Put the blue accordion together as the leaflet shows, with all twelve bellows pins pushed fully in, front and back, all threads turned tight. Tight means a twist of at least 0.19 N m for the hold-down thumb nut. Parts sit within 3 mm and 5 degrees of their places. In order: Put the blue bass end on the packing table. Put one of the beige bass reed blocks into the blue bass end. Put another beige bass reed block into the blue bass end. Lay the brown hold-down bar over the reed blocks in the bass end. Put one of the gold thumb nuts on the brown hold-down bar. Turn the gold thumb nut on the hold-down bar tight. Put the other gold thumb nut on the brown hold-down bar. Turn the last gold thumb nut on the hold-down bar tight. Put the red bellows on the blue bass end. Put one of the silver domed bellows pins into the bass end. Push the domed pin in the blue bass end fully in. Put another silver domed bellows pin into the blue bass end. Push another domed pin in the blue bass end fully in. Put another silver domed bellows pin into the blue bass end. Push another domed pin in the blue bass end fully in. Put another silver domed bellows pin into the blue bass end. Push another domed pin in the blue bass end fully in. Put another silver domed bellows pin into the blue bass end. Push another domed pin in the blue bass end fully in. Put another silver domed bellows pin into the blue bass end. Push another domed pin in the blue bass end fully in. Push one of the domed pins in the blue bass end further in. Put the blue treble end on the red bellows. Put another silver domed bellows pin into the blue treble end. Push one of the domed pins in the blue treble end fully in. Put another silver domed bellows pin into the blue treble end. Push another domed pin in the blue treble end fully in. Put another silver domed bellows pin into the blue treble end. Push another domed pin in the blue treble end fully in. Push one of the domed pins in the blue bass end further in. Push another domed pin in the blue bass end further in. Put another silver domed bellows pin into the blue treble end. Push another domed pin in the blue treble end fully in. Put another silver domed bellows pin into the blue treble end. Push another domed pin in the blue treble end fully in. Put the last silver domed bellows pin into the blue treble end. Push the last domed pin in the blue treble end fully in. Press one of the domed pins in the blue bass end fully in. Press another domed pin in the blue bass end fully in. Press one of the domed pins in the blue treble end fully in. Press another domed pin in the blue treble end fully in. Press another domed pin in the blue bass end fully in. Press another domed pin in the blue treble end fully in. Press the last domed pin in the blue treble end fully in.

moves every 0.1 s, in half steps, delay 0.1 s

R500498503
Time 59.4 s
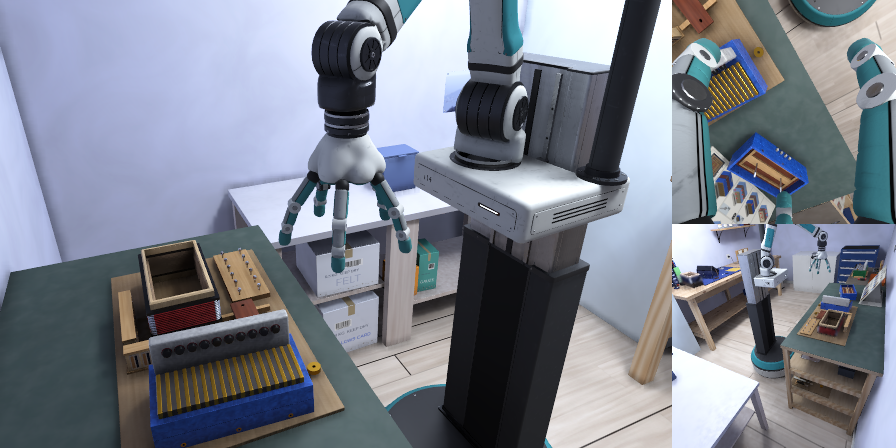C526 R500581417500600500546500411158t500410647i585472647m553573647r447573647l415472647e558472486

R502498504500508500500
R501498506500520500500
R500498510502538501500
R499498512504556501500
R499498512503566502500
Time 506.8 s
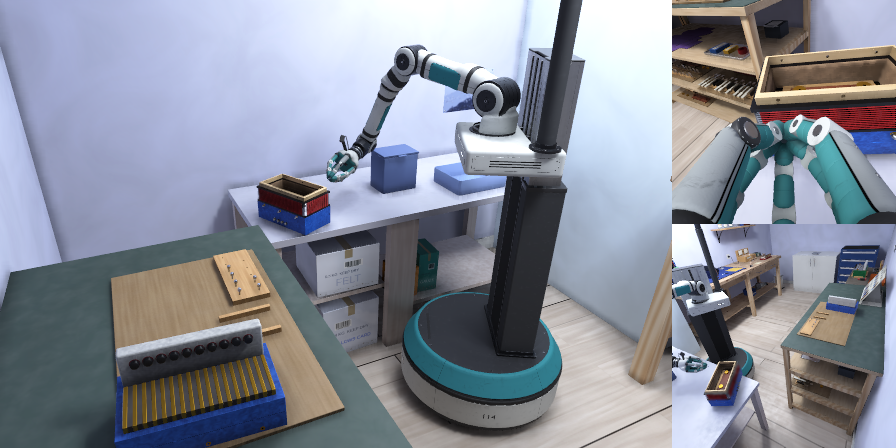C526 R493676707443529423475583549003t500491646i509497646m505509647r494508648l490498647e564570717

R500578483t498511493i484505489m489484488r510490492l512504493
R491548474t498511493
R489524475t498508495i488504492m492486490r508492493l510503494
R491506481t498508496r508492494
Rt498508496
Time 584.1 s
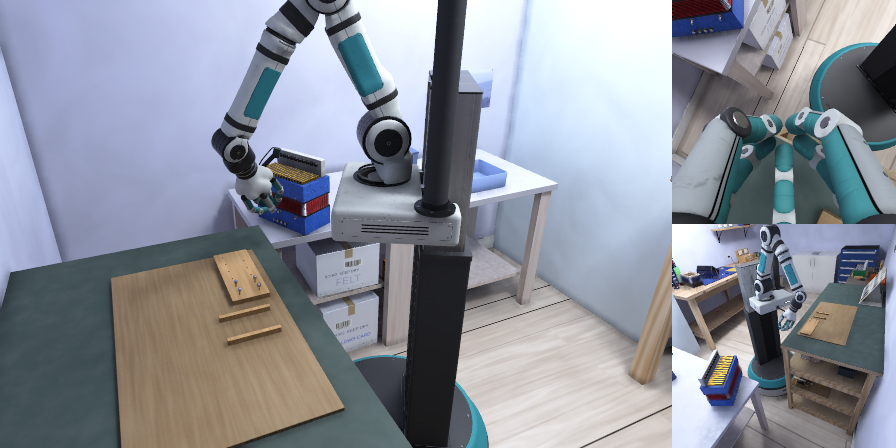C526 R451639564521587544491547412017t500484646i516495647m510514647r490513647l485495647e497501545

R512512352463504518500
R502512352464504516500
R497512353464504516500
R489512353465506515500
R488510359469506512500
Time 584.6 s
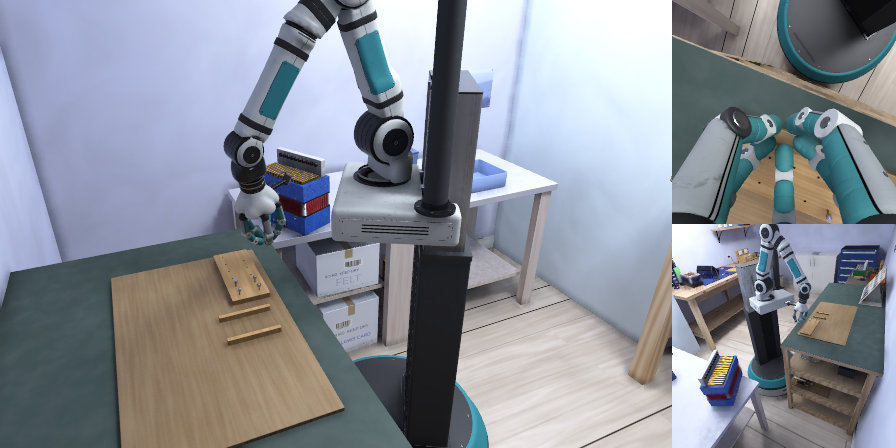C526 R451643523506599516483517403017t500484646i516495647m510514647r490513647l485495647e502500539

R488508389474504509500
R493504424481502506500
R496502460
R499500487
hold
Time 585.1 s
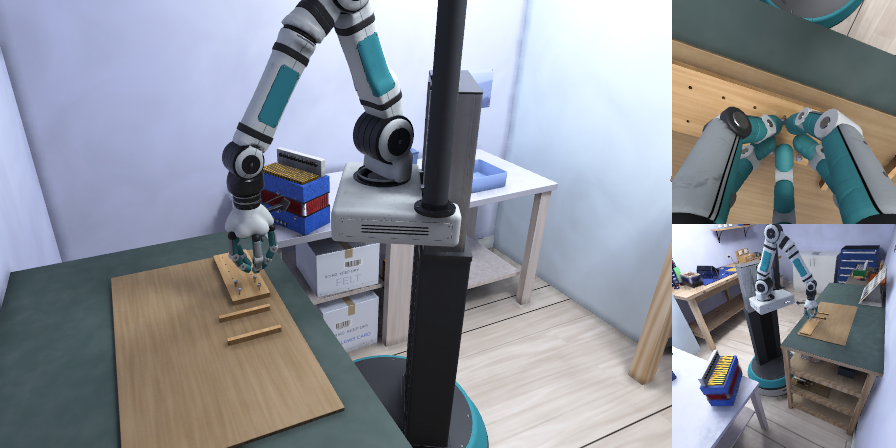C526 R448645501500600501480501402017t500484646i516495647m510514647r490513647l485495647e500501535

hold
hold
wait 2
R502498504
hold
hold
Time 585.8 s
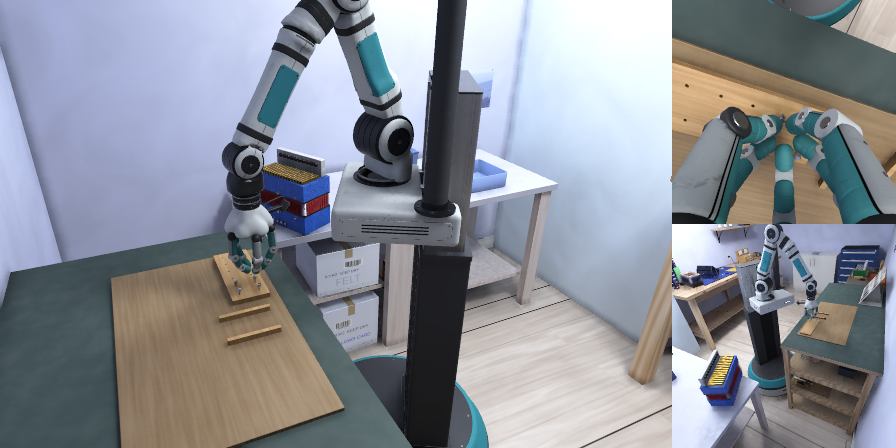C526 R448645501500600500480500402017t500484646i516495647m510514647r490513647l485495647e500501535

hold
R500514503
R500528503
R500530503
R500524503
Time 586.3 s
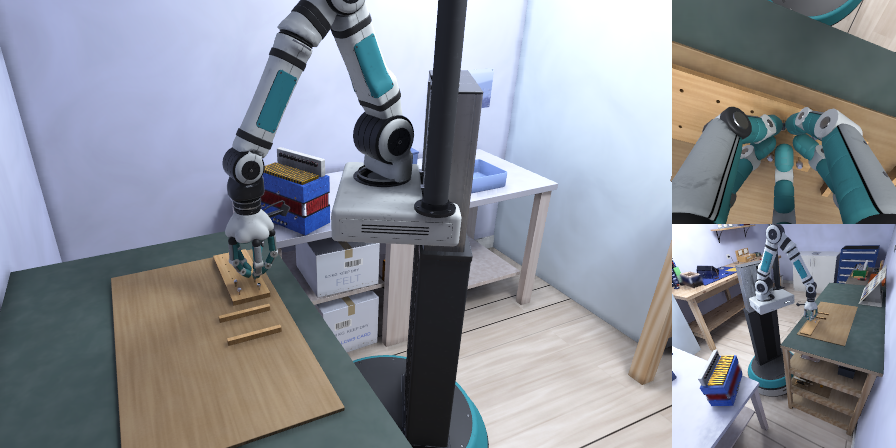C526 R448649501501600500480501402017t500484646i516495647m510514647r490513647l485495647e498502533

R502516501
R502510501
hold
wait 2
Rt500503501i496501500m498497500r502497500l504501500
Rt500504501i495502500m497496500r503495500l506502500
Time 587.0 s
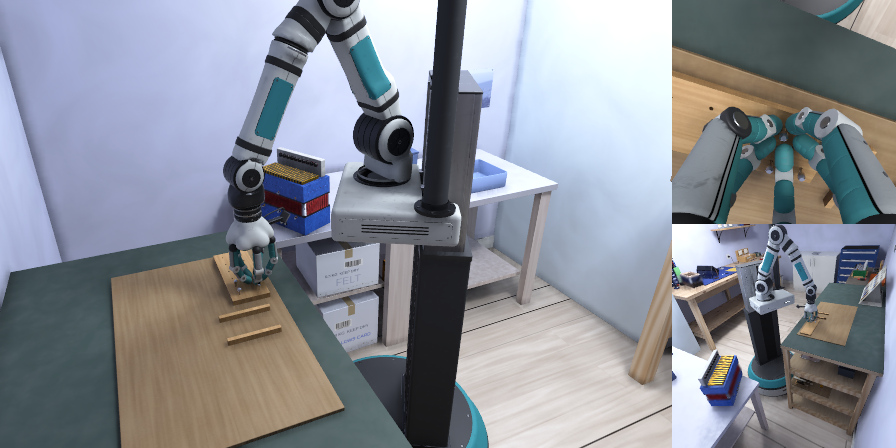C526 R448652501500600500480500402017t500484646i516495647m510514647r490513647l485495647e494504531

Rt500505500i495502500m497495500
Rt500506499i494502499m496495499r504495499l506502499
Rt500506499i494502499m496495499r504495499l507502501
Rt500506500i494502500m496494500r504494501l508502501
Rt500502499i496501498m498497498r503495499l506502498
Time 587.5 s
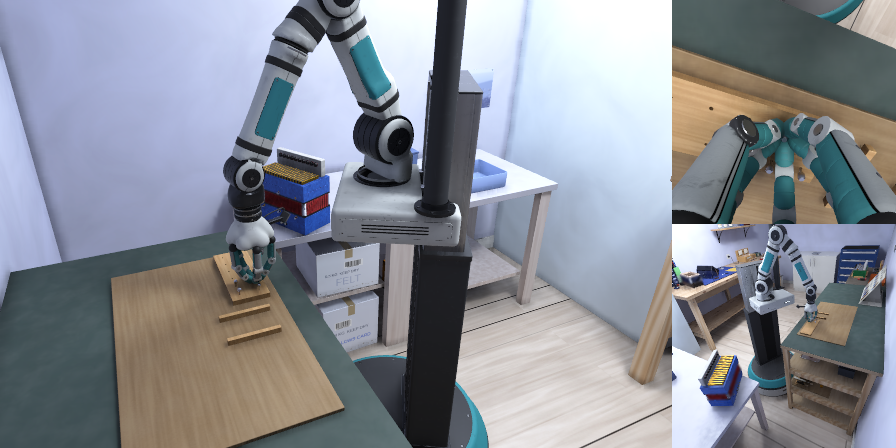C526 R448652501500600500480500402005t500490647i510497648m506509648r494509648l490497650e495504531

R503498502t500506496i491503494m494492494r506491493l511504491
Rt500510492i485505489m490487488r510487487l517506485
Rt500511493i484505489m490486489r510486487l518506486
R502498501
Rl517506488
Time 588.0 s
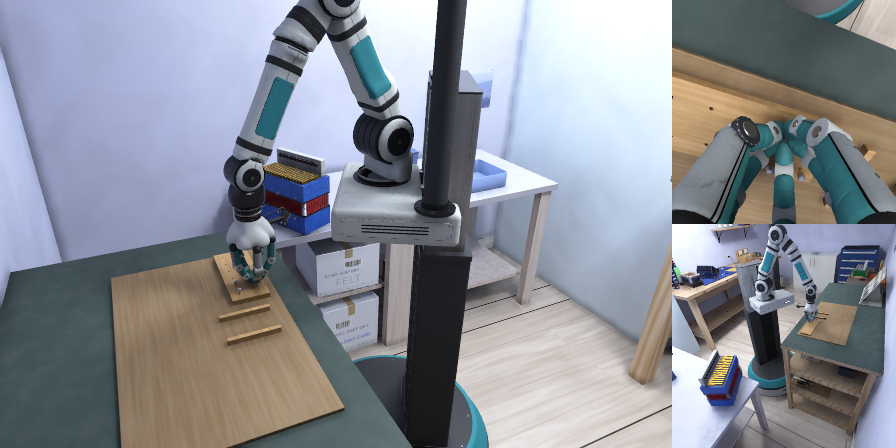C526 R448652501500600500480500402003t500491646i509497647m506508647r494508647l491497648e495504531

hold
Rr510487490
hold
R502492501
R502482501
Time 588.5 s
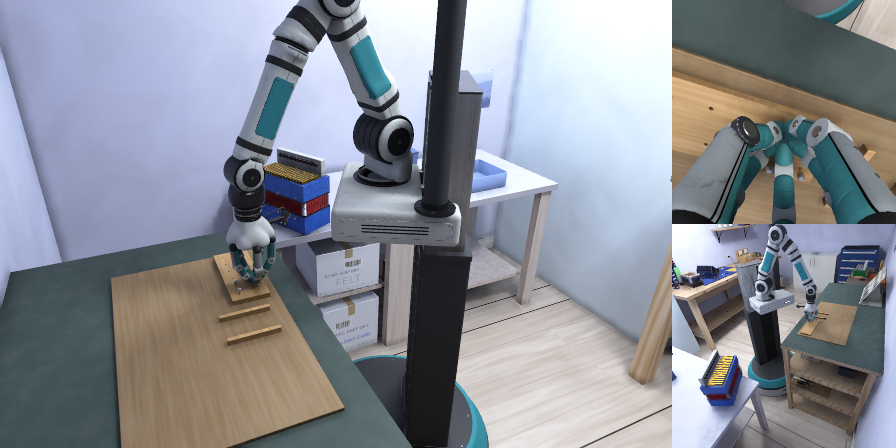C526 R448652501500600500480500402003t500491646i509497647m506508647r494508647l491497647e495503532

R500466503
R500448503
R498438513503500500500
R494444530507500497500
R485464563515500493500
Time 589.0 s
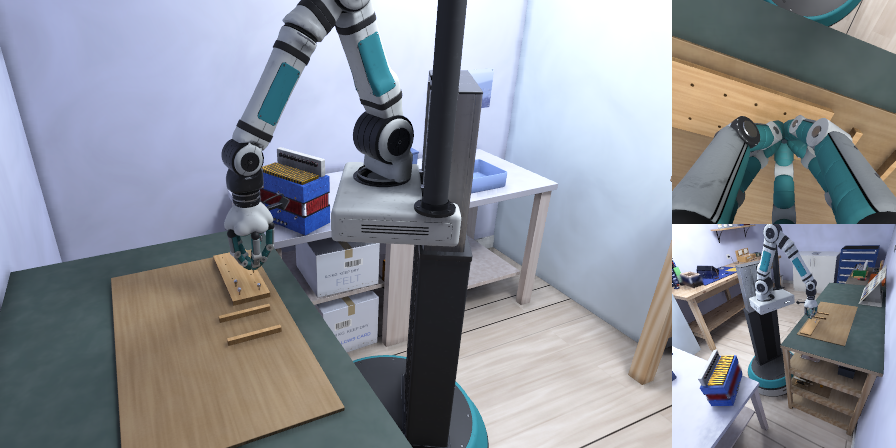C526 R448640503501600502480502402003t500491646i509497647m506508647r494508647l491497647e504499538

R474490602525500489500
R469508630533500484500
R468516642536500484500
R470516646537500482500
R473516648537502482500
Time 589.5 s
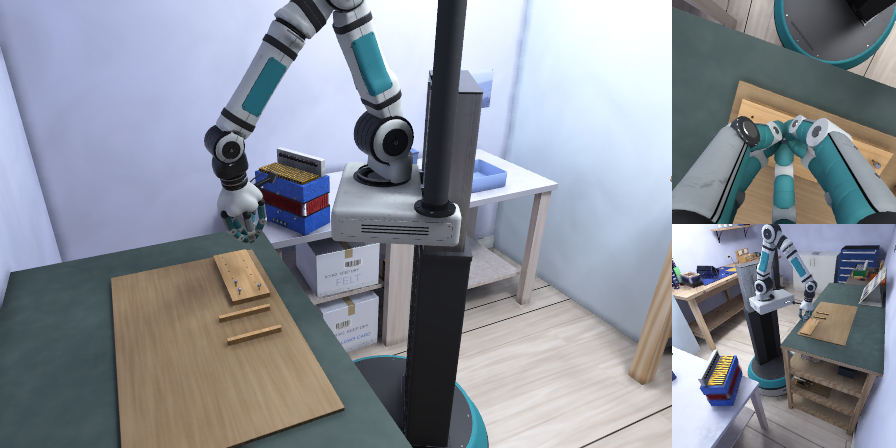C526 R441639533513596526481528406003t500491646i509497647m506508647r494508647l491497647e494502541

R478516649537502479500
R482516649535500478500
R485518649535500478500
R488520648533500477500
R492524649532500476500i486504491m490488490r511488490l518505488
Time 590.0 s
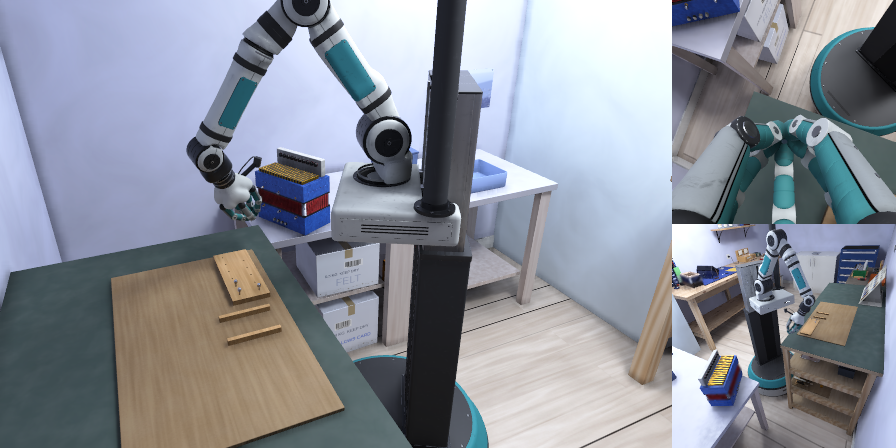C526 R437643573532579552489557419003t500491646i509497647m506508647r494508647l491497647e474512548

R497526650532500476500
R503532647530500475500
R509538646529500474500
R516546644527500472500
R522554641526498474500
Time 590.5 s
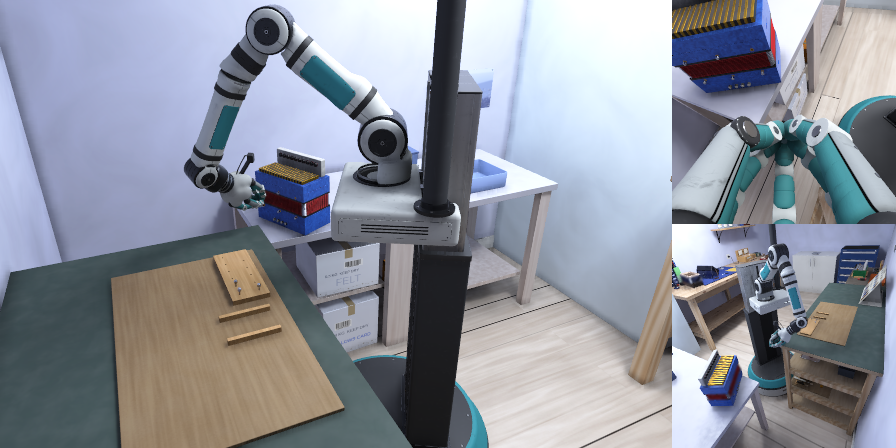C526 R438651612549554568504577436003t500491646i509497647m506508647r495508647l491497647e456531564

R531562635523496475500
R541568629521496473500
R547568614516496477500
R549560596512498484500
R544542573507498490500
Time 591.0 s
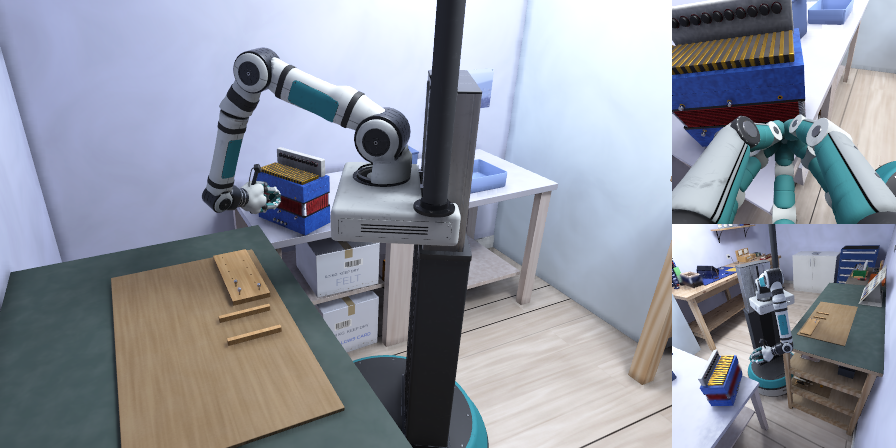C526 R446665643558531576522583449003t500491646i509497647m506508647r495508647l491497647e448552581

R534526549
R521512525
hold
hold
hold
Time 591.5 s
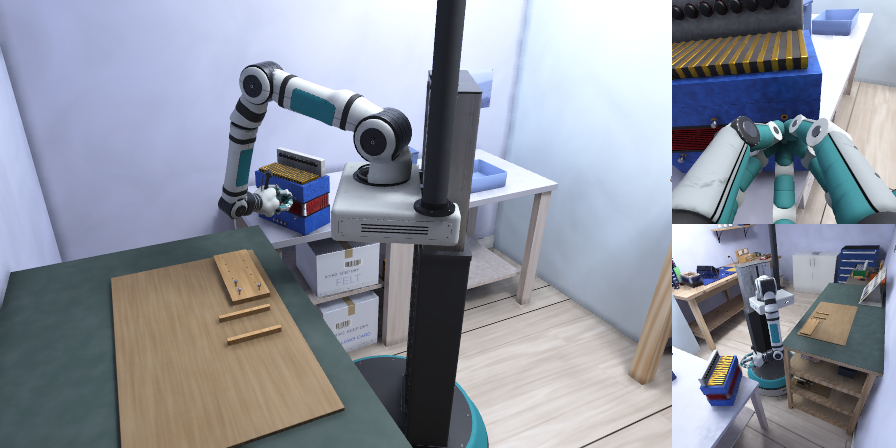C526 R453671655558526577526584452003t500491646i509497647m506508647r495508647l491497647e450560590

hold
hold
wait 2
R507502505502500497500t500508495i488504492m492489492r509489491l516505489
R510504510505502496500t500507496i489503493m493491493r508490492l515504490
R512506511505502496500t500506497i490503494m494491494r508491493l514504491
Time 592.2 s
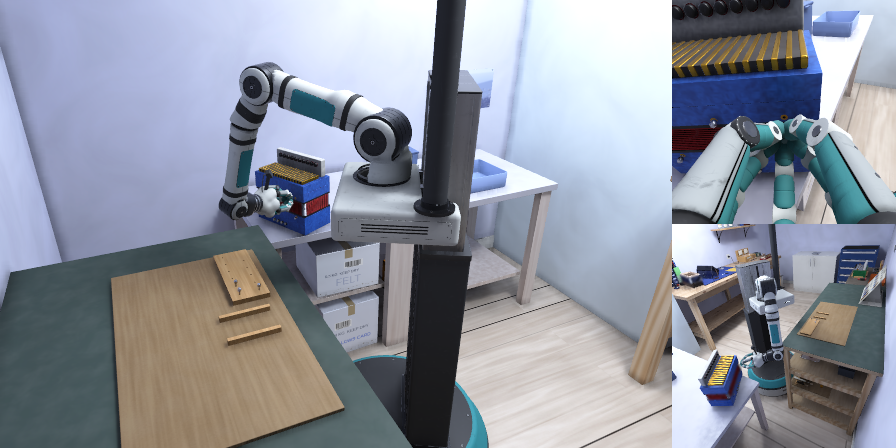C526 R454672656559524577527584453003t500491646i509497647m506508647r495508647l491497647e449561591

R509502511504502498500t500505497i491503495m494492494r507492494l513504492
R509502509m494492495r507493494l512504492
R505500506t500505497m494493495r506493495l512503493
R505500503i491503495
R505500503i492502495r506493495l511503493
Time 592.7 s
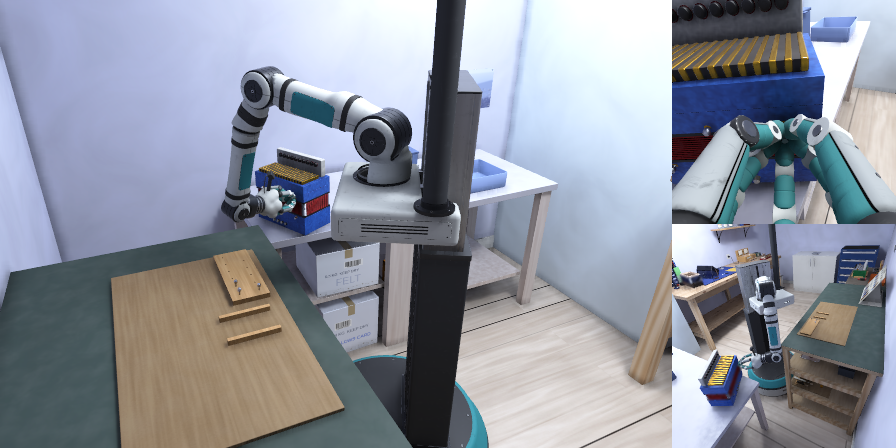C526 R456672658560522577528585454004t500490646i510497647m506508647r495508647l491497647e450563592

R505500503t500504498
R505500503
hold
R502498501r506494495
Ri492503496m495493495
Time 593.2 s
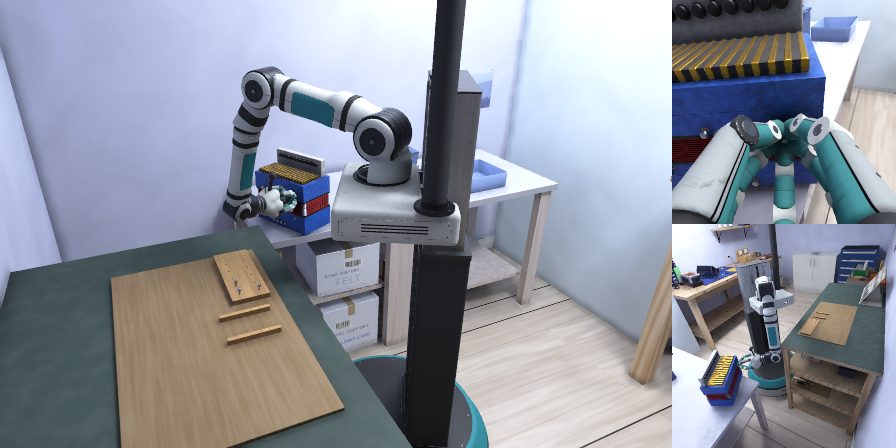C526 R456673659560522577528585454004t500490646i510497646m506508647r495508647l491497647e450563593

hold
hold
R505500503
R508500506
R507502507
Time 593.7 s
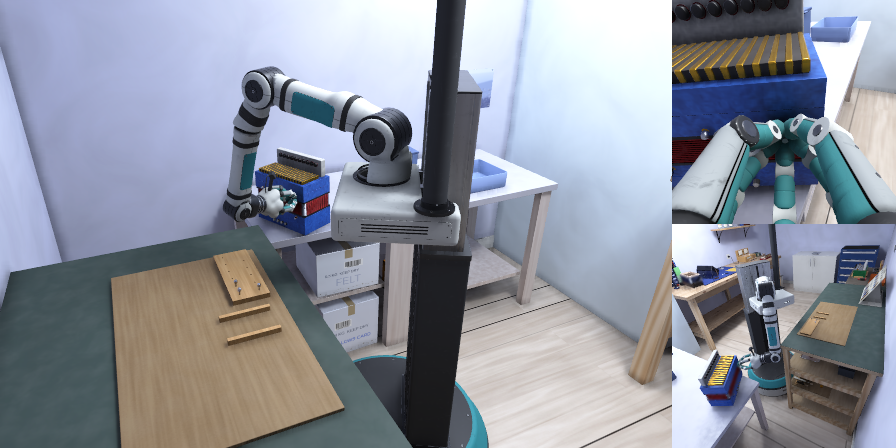C526 R457673660560522577528585454004t500490646i510497647m507508647r495508647l491497647e450564594

R507502507
R505502506
hold
hold
hold
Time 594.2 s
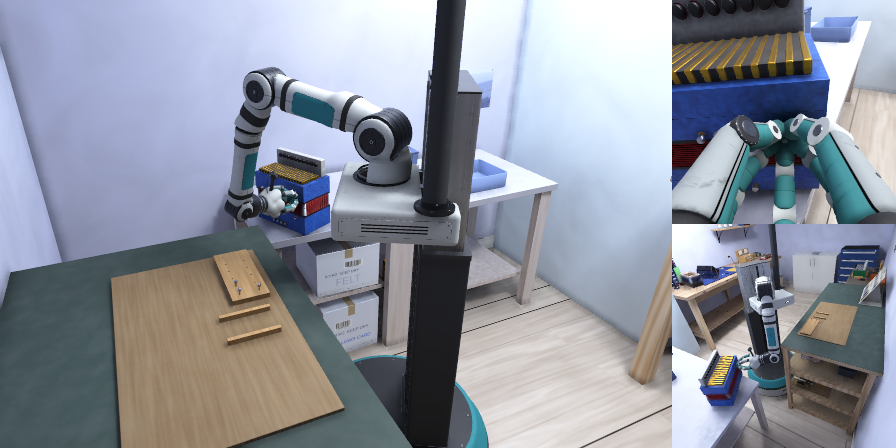C526 R458673661560522577528585455004t500490646i510497647m507508647r495508647l492497647e451564595

Ri493502496m495495496r504495496l508502495
R502502501t500501500i497501499m498498499r501498499l503501499
Rt500499500i501500500m501500500r500501500l499500500
R503504500m501500500
R503504500t500499500i501500500m501501500r500501500
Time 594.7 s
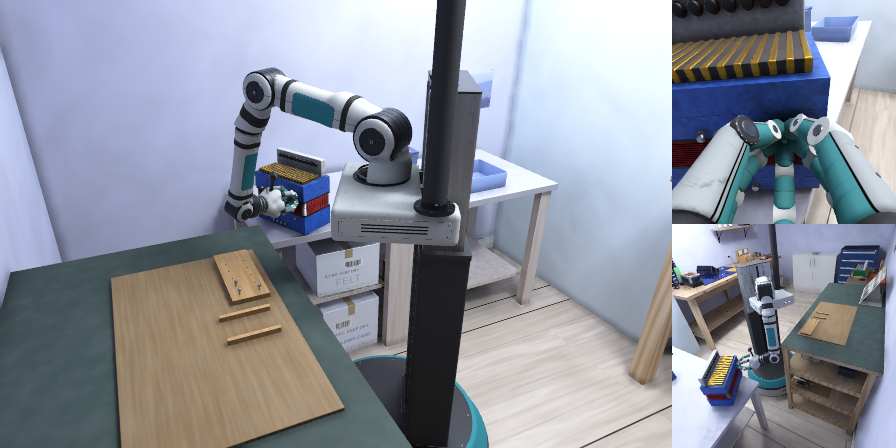C526 R457673661560522577528585455006t500489647i510496647m507509647r494509647l490497648e451564595

R501502498t500499500i502500500l500500499
Rt500497500i503499500m501502499r499502499l498499499
Rt500495499i505498499m502504499r497503499l494498499
Rt500495500m502503500
Rt500498500i502499500m501502500l496499500
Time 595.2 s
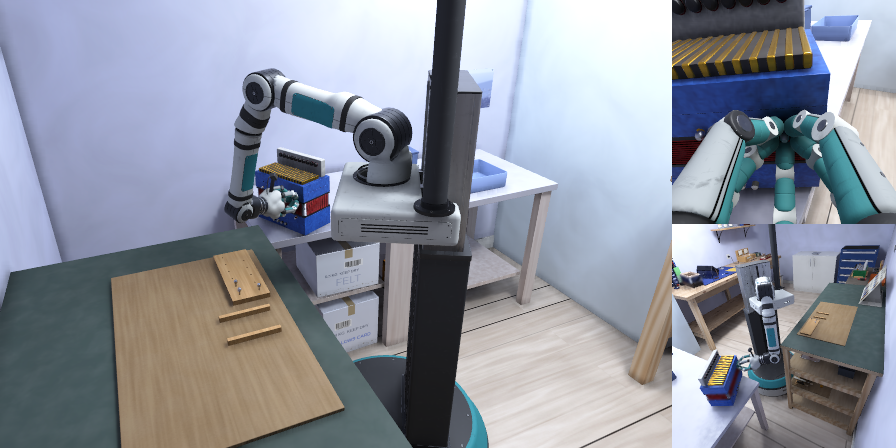C526 R457674660560522577528585454013t500485646i514495646m509512646r493512646l487495646e450565595

Rl499500500
hold
R500498497
R493498490499500502500
R486498482496498502500
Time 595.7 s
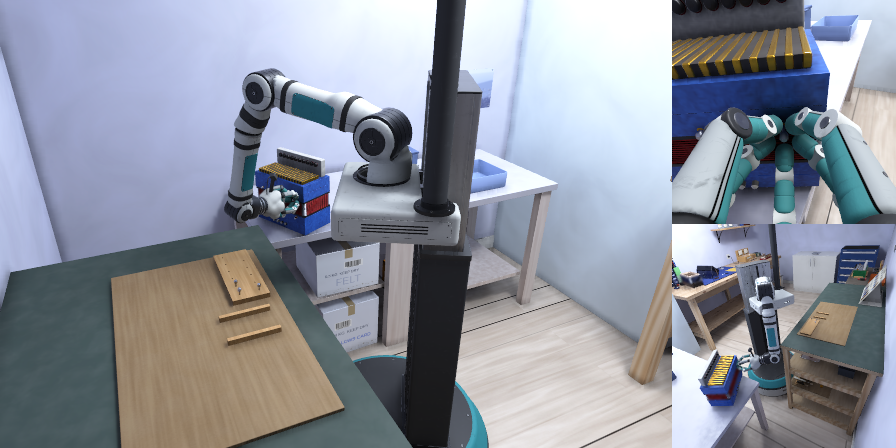C526 R457674660560522577528584454016t500484646i516495647m510513646r491513646l485495646e450565594

R484496484495498504500
R486494492495498504500
R485494504
R487494511
R495494514
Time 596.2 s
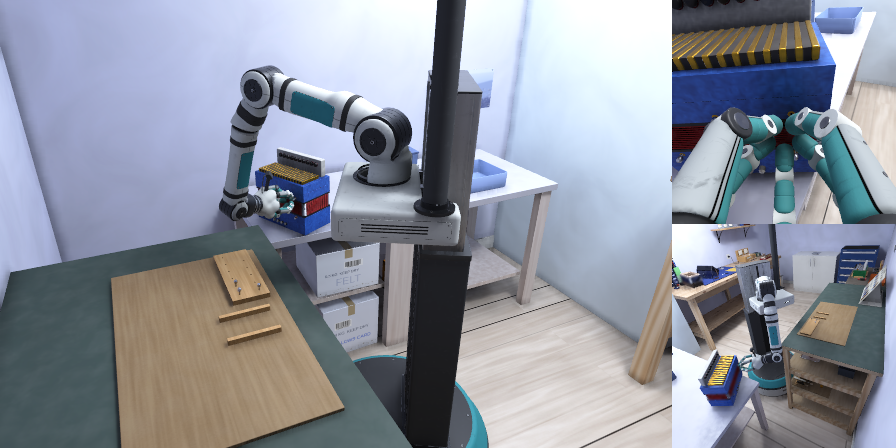C526 R453673658558526577527584452016t500484646i516495647m510513646r491513646l485495646e450563592

R505496513
R507496510
R507494507
R509494509
R510496510
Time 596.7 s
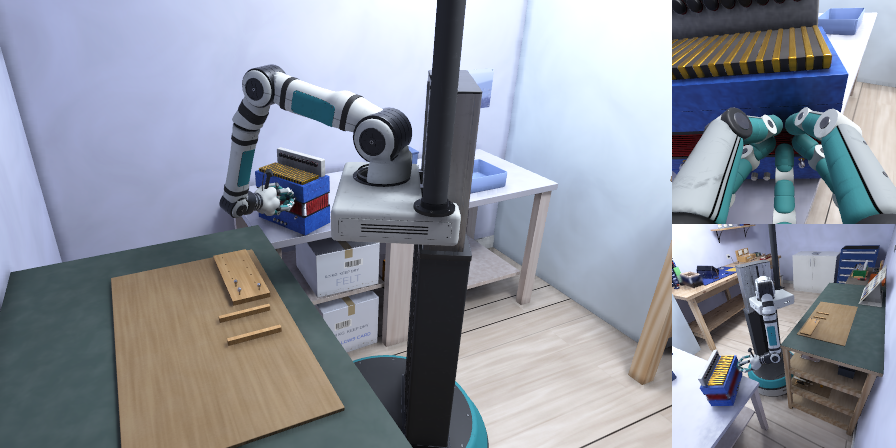C526 R453672661558526577527583452016t500484646i515495647m510513646r491513646l485495646e451562593

hold
hold
hold
R498498496
R493504490m501501501
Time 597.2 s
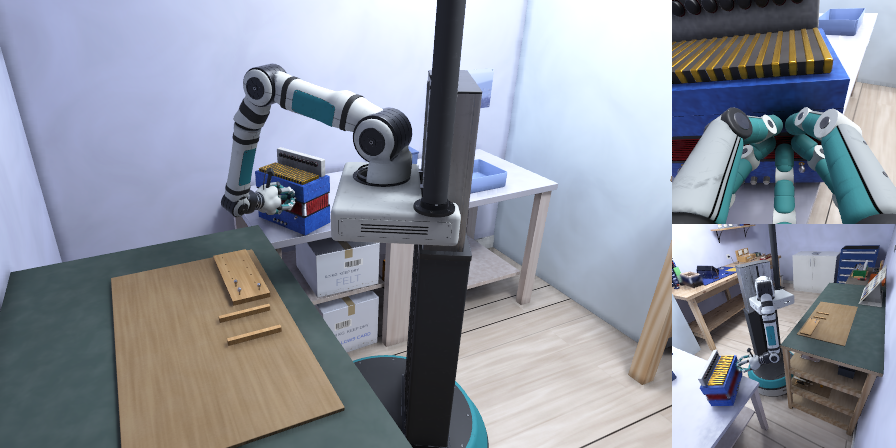C526 R454672662558526577527583452015t500484646i516495647m509513646r491513646l485495646e451562594

R491530489
R493556490503500500500
R496572495
R500572497501498498500
R503554502
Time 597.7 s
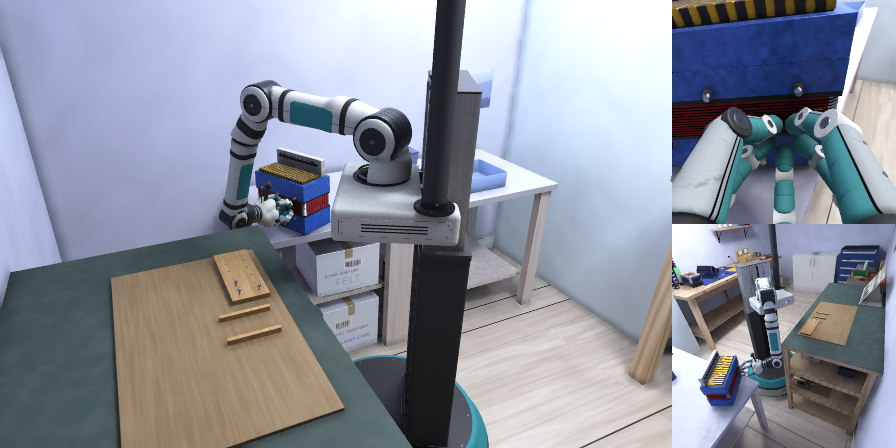C526 R452686660559524577527584453016t500484646i515495647m510513647r491513646l485495646e448576594

R507530505
R510512510
R512502511
R510498510
R507498507
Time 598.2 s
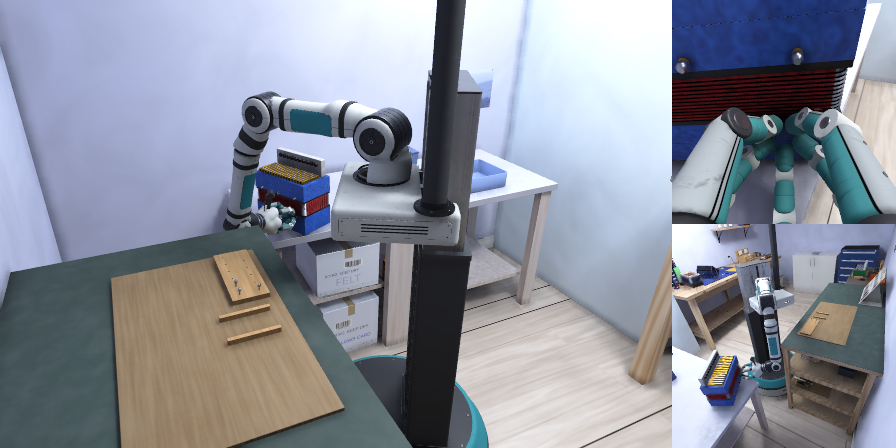C526 R454691662558524578528584453015t500484646i515495647m509512646r491513646l485495646e449580596

hold
hold
hold
R496498495
R489498492m502503502
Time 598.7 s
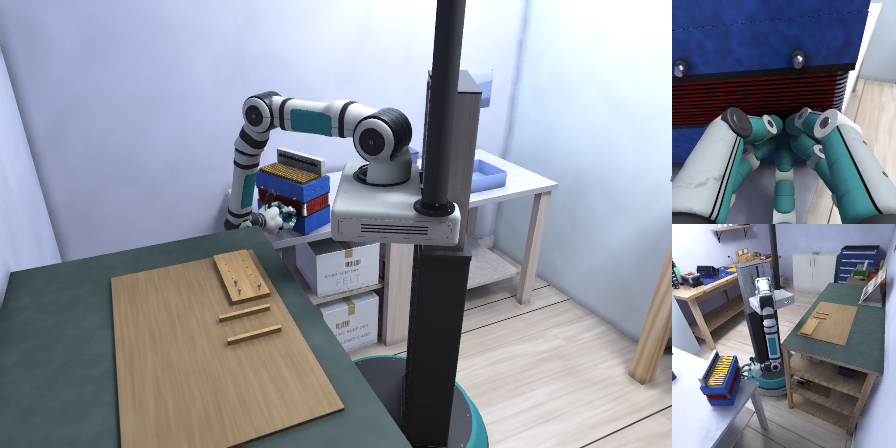C526 R454691662558524578528584453015t500484646i515495647m509512646r491513646l485495646e449580596

R464498509499500502500m501502501
R442498533498500503500m500501500
R434500549498500503500m500499499
R437500551496500502500
R455498542m500499500
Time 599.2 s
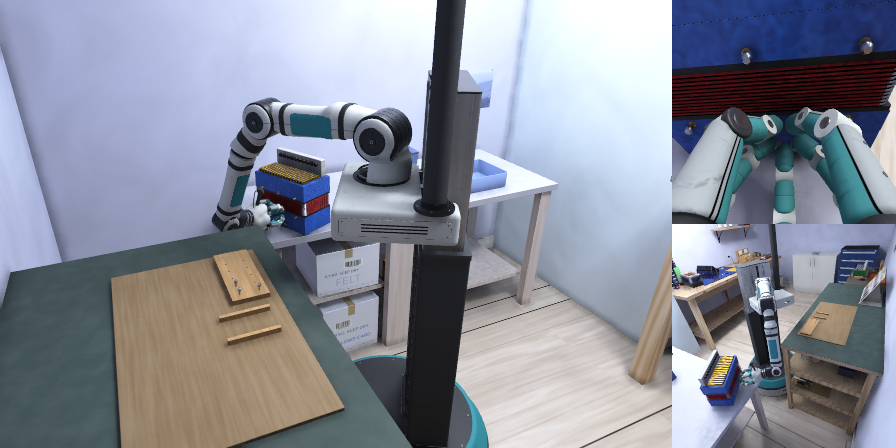C526 R441691669558526577526584452016t500484646i515495647m510513646r491513646l485495646e449585596

R478496531
R499498519
R508498513
R510498510
R507498507
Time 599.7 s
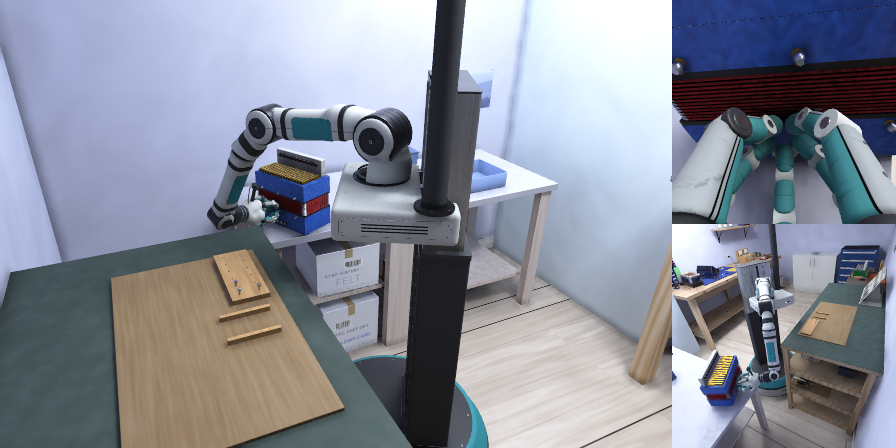C526 R438691676558527577526583451015t500484646i515495647m508512646r491513646l485495646e450589598

Rm501501501
hold
Rm502503502
hold
Rm503504502
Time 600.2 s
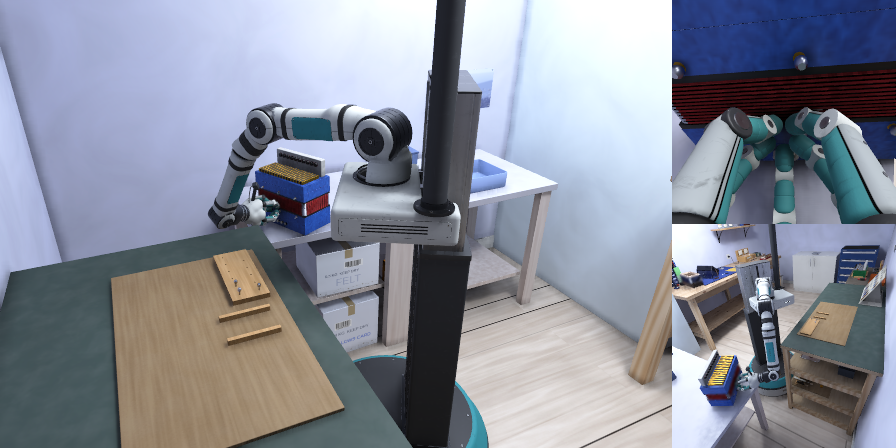C526 R438691677558527577526583451014t500484646i515495647m508510645r491513647l485495646e450589598

R499498494m503505502
R492498487m504505503
R473500496503496500500
R450500518504488498500m500500501
R436500538507484497500m499498499
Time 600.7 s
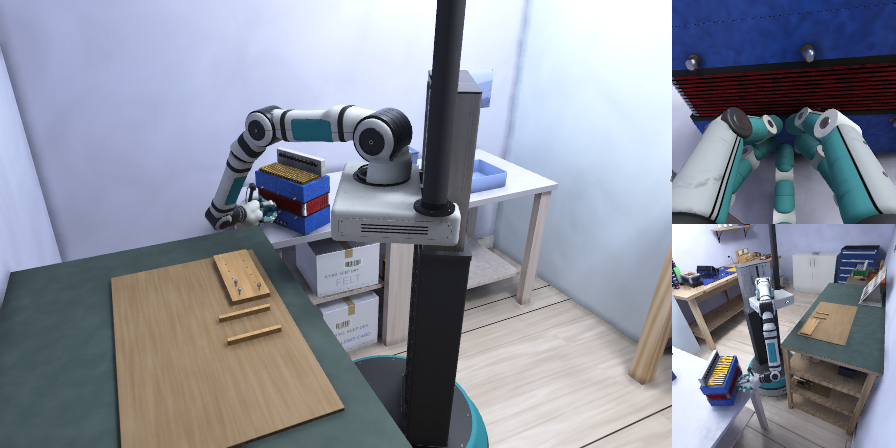C526 R434691676556526578527583452018t500484646i515495647m511515648r491513647l485495646e450590597

R432498550508482496500m498498499
R448500546505486496500
R471500534504490498500
R491498523
R506498516
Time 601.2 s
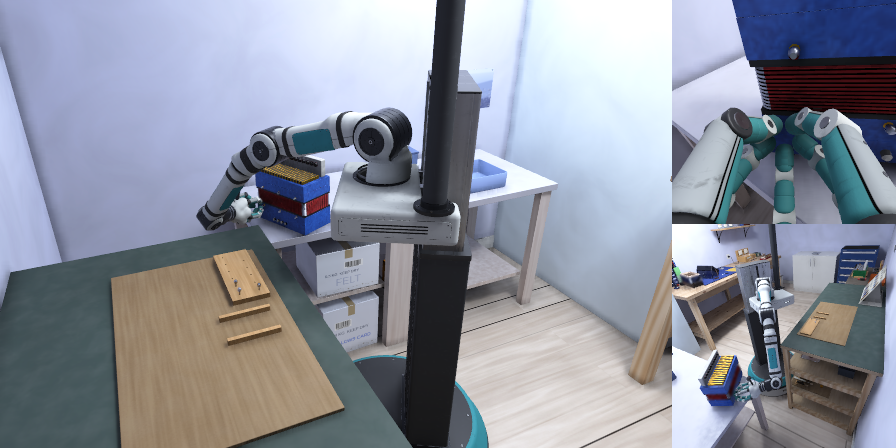C526 R421691688548521585535584460016t500484646i515495647m509513647r491513647l485495646e452606597

R509496511
R510498507
R507498505m501501500
hold
Rm503502501
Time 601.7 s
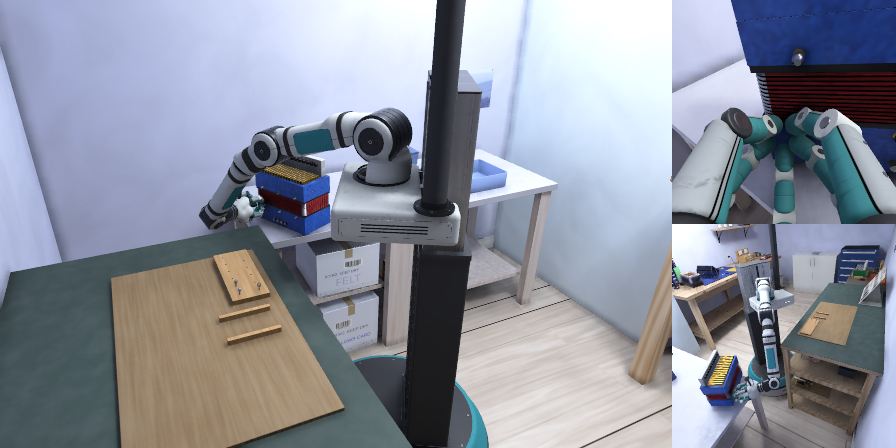C526 R422691690547521586535585460014t500484646i515495647m507511645r491513646l485495646e453605598

Rm504503502
hold
Rm504504503
Rm505504503
R501496496
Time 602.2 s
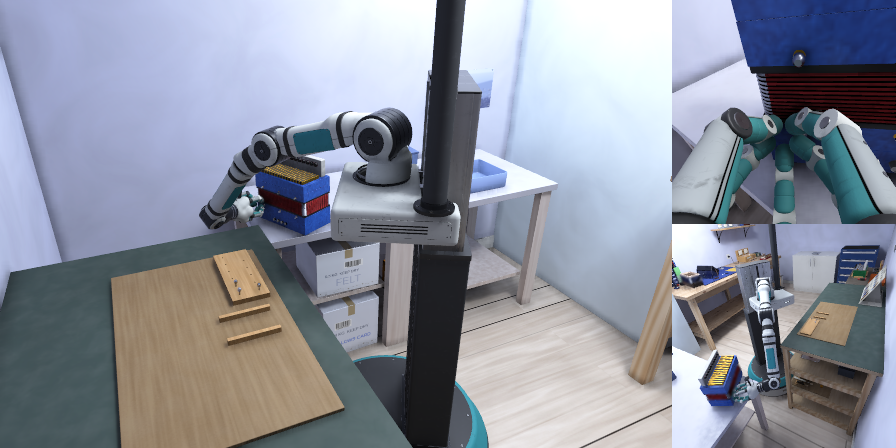C526 R422691690547521586535585460014t500484646i515495647m507511645r491513646l485495646e453605598

R495494487m505504503
R485490470m505504503
R473484451500500503500m501501501
R460474432498500506500m498499499
R443456418497498515500m497498499
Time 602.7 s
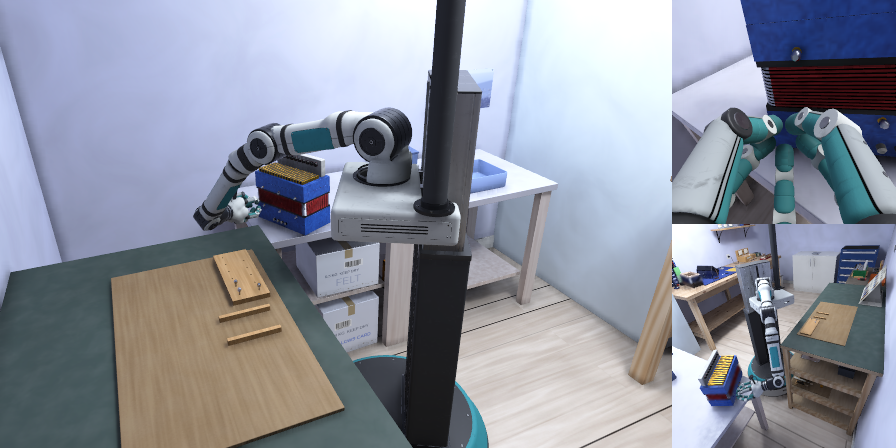C526 R416688680547522586534585460018t500484646i515495647m512515648r491513647l485495646e449600593

R432442405494498523500m498498499
R432432393492498529500
R436430383490500532500
R443432376490502535500
R452436370488504534500
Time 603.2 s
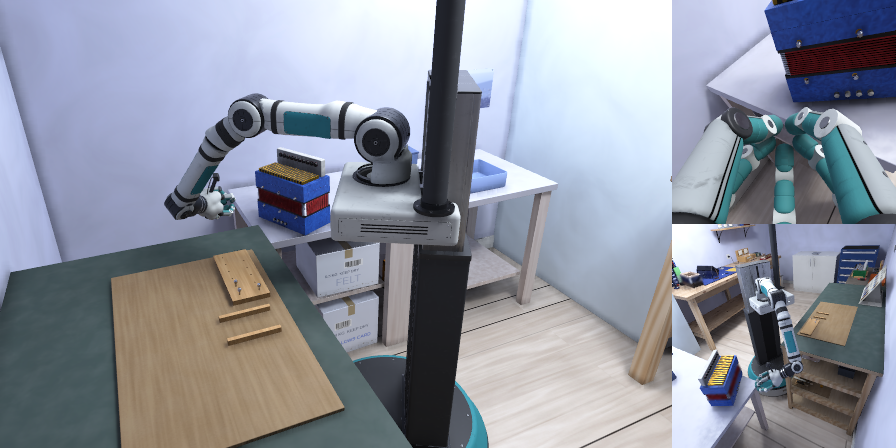C526 R398672651537538585512588455016t500484646i515495647m510513647r491513647l485495646e441573578

R459438365488504534500
R465442362488504534500
R472448360487506532500
R479452357485508531500
R483456355485510531500
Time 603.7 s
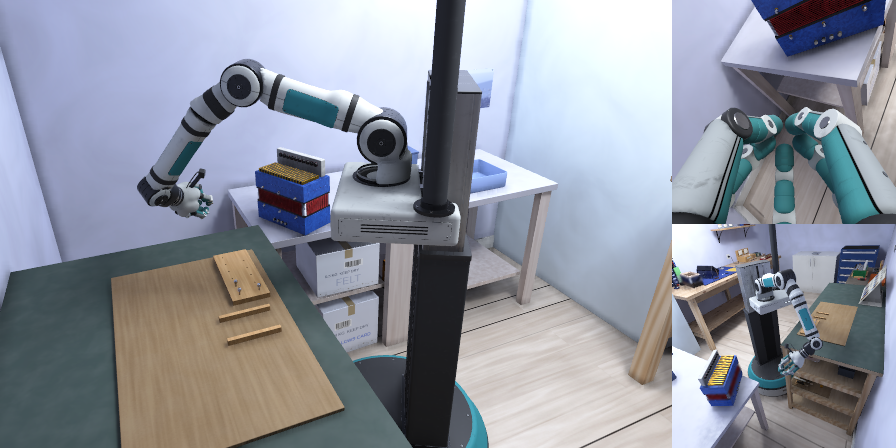C526 R388658614525556579484583446016t500484646i515495647m510513647r491513647l485495646e444550559

R485462355485510531500
R489466353484510530500
R494468353482512529500
R497472353480514528500
R497478353481514526500
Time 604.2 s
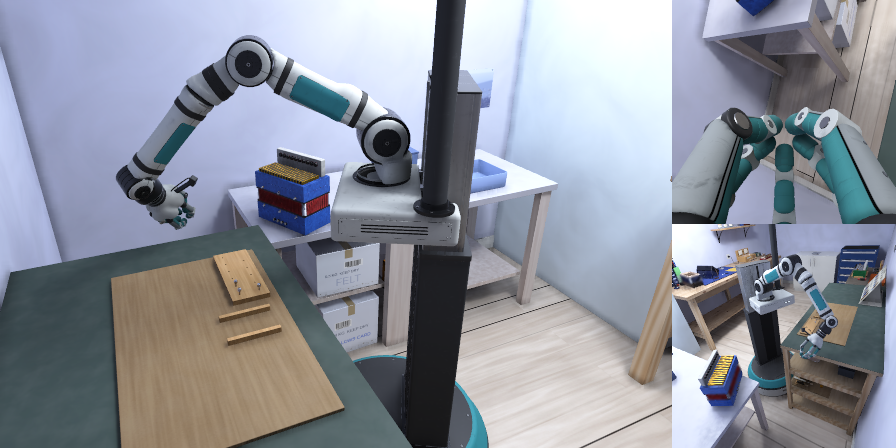C526 R385650575515572568458567438016t500484646i515495647m510513647r491513647l485495646e451537542

R498480351481514526500
R501482351481514523500
R503484350479514522500
R505486351478514521500
R506488350477514518500
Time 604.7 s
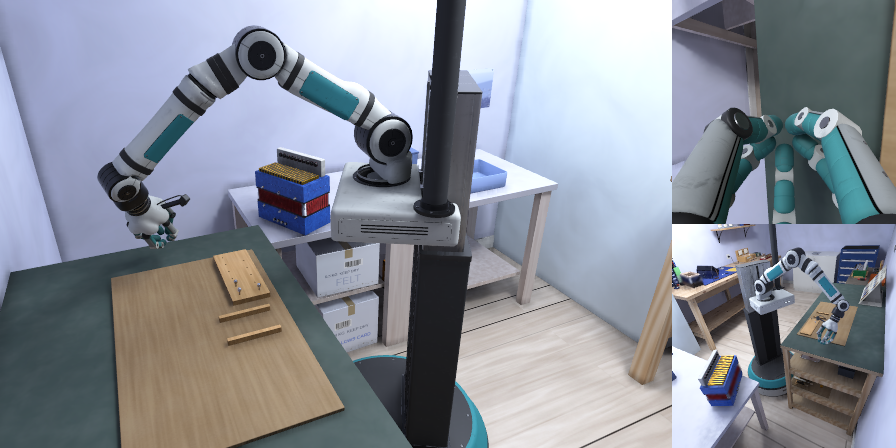C526 R384646534505584554438545436016t500484646i515495647m510513647r491513647l485495646e458532528

R509490352477516515500
R511492350477516515500
R515492351478514514500
R518494351477514511500
R522494351477514508500
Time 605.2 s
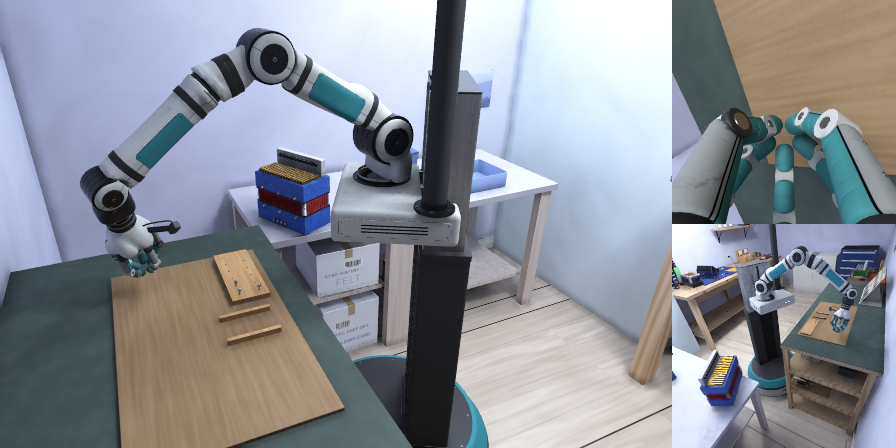C526 R386645494500593537425524439016t500484646i515495647m510513647r491513647l485495646e462534515

R525496351477514508500
R529496352477514508500
R533498354477514505500
R539498356476512503500
R543498356477512501500
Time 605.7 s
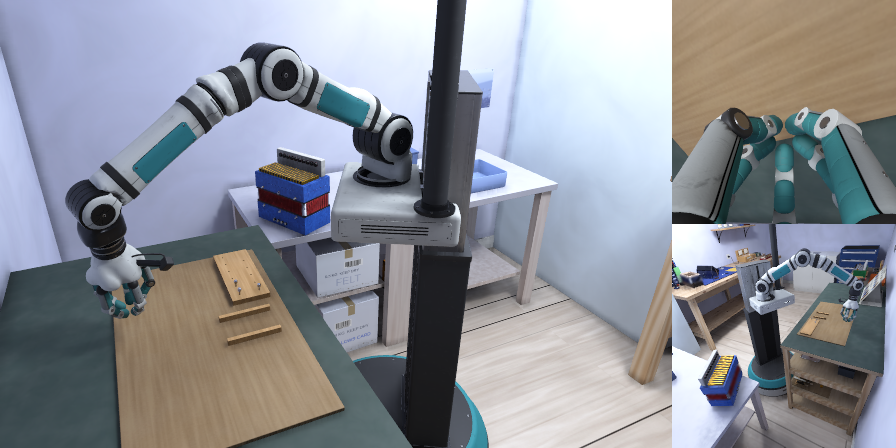C526 R394644454498598518417508445016t500484646i515495647m510513647r491513647l485495646e467540502

R549498358478512499500
R553500363478512499500
R550502381481510499500
R541500411484506498500
R527500445490504497500
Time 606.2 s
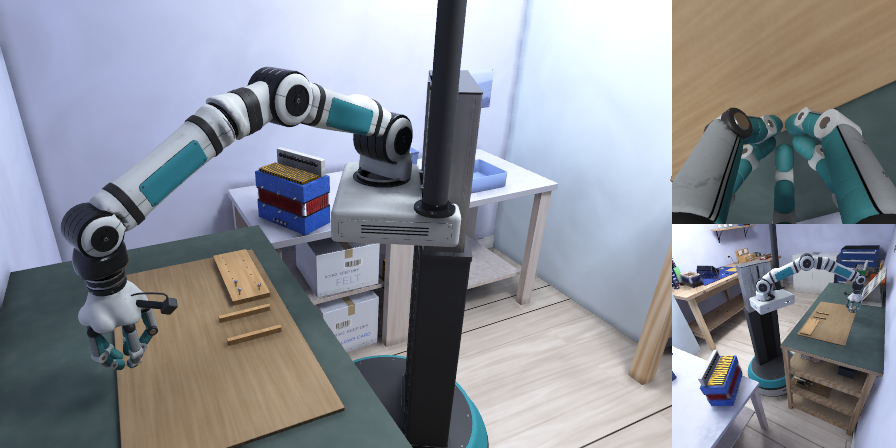C526 R406645420499600503412501453016t500484646i515495647m510513647r491513647l485495646e471549491

R512498476
R505498496
hold
hold
hold
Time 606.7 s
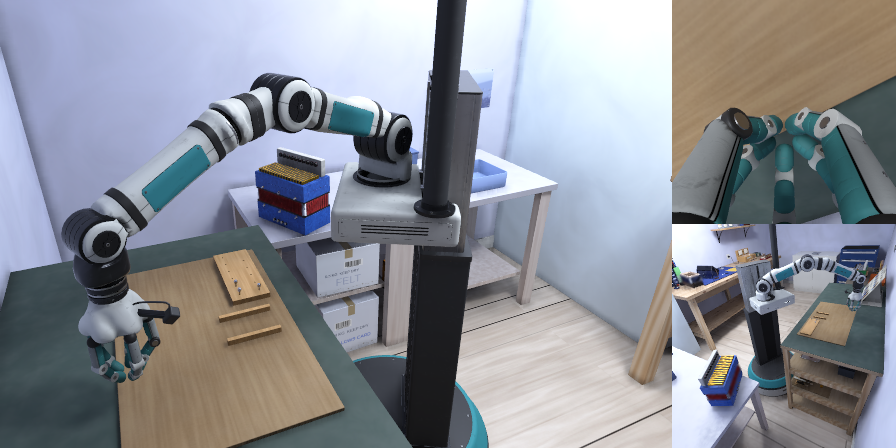C526 R407645417500600500412500453016t500484646i515495647m510513647r491513647l485495646e471550490

hold
R502498504
R502496504
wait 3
B499498500
B496492500
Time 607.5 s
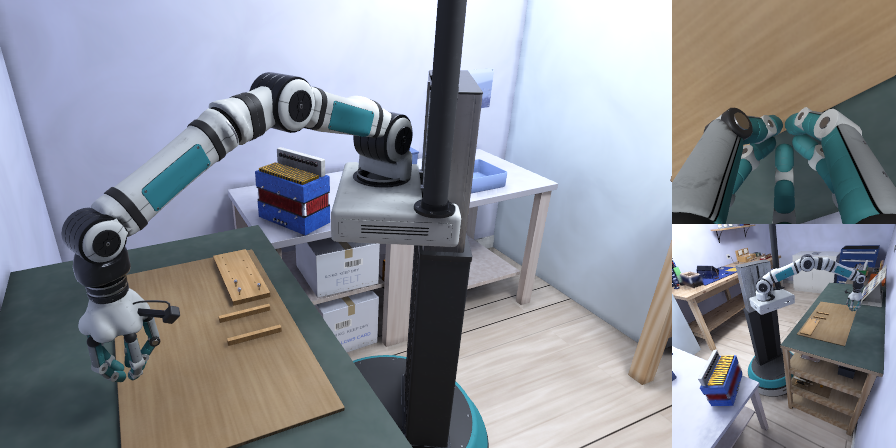C526 R407645417500600501412500453016t500484646i515495647m510513647r491513647l485495646e472550490

B492483500
B488472500
B484463499
B480455499
B477448499
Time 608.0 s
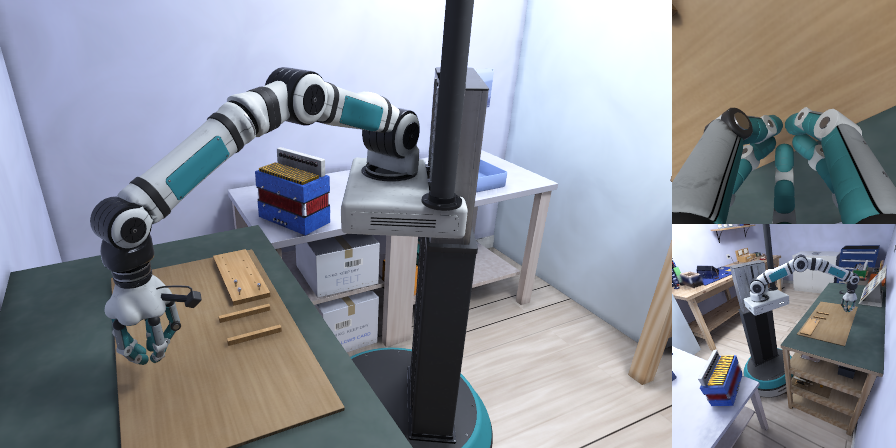C526 R416644433500600500411500454016t500484646i515495647m510513647r491513647l485495646e480549506

B475443500
B474440500
B473438499
B472437499
B473438499
